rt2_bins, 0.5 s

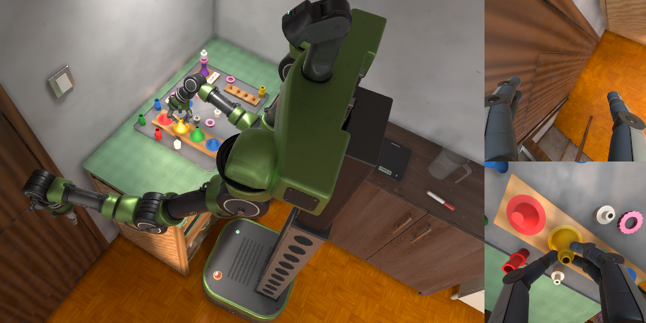R 546 -260 82, 0 0 -100, -83 -56 0, 16, tips 0 -18 145, 12 16 147, -12 15 146. L 707 354 145, 47 10 -88, -86 -18 -48, 126, tips 0 75 145, 12 -74 147, -12 -74 147. Base. Camera 4 596 1325, 14 -53 -84, -92 -39 9

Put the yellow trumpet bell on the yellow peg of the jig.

0 128 127 127 128 128 128 213 128 122 129 128 134 129 128 133 129 128 128 128 128 128 128 0 128 128 128 128 128 128 128 128 128 128 128 128
